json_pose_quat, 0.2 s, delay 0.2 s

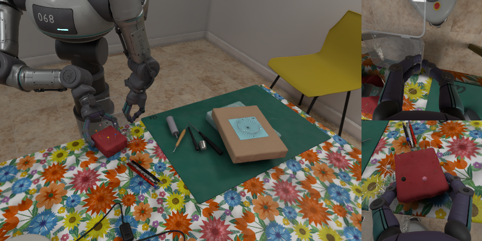R 302 186 17, 56 60 -57, 73 -68 1, 59, tips 0 -36 96, 8 35 98, -8 34 97. L 195 223 0, 6 -20 -98, -63 75 -20, 0, tips 0 4 96, 8 -4 96, -8 -4 97. Camera 732 415 471, -76 -7 -64, -15 99 7
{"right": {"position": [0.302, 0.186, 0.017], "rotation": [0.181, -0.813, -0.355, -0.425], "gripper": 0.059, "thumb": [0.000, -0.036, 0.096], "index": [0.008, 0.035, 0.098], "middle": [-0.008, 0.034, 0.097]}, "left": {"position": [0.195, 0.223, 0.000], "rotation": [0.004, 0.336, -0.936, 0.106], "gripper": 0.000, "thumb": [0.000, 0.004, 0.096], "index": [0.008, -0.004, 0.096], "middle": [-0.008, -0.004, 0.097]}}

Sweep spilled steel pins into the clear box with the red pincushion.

{"right": {"position": [0.315, 0.195, 0.023], "rotation": [0.187, -0.778, -0.423, -0.425], "gripper": 0.044, "thumb": [0.000, -0.030, 0.097], "middle": [-0.008, 0.028, 0.097]}, "left": {"position": [0.195, 0.224, 0.000], "thumb": [0.000, -0.011, 0.087], "index": [0.008, 0.009, 0.089], "middle": [-0.008, 0.009, 0.089]}}
